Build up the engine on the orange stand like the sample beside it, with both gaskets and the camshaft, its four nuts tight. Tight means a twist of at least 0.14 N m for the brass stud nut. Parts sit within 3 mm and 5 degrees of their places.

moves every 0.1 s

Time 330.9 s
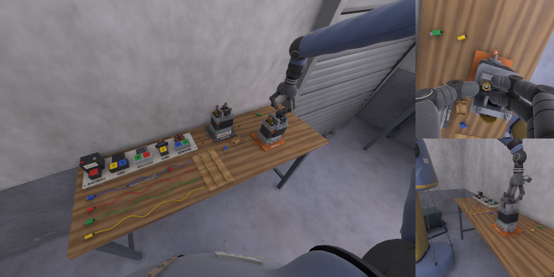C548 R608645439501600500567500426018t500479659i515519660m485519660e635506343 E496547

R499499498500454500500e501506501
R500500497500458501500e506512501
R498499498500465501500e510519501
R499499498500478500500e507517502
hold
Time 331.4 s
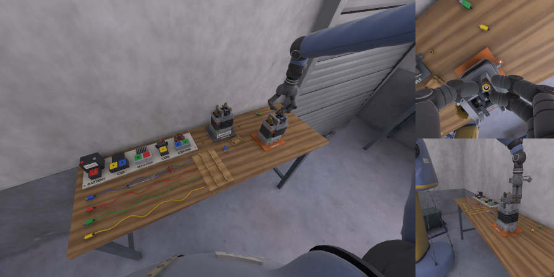C548 R608646438500600501598500479018t500479659i515519660m485519660e639511342 E496547

R498498499500499500500
hold
Rt500504500i500497500m500498500
R499500499t500506500i500495500m500495500
R498502499i500495500e499511505
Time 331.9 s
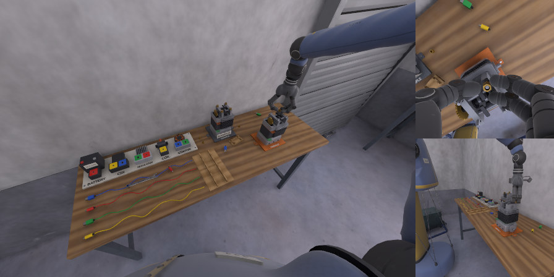C548 R608646439500600501598500479011t500483659i515516660m485517660e639511343 E496547

R497501500t500504500i500495500m500495500e500512505
Rt500503500i500495500m500495500e499508504
Rt500503500i500495500m500495500
Rt500504500i500495500m500500499
R499498499500511500500t500504500i500495500m500501500
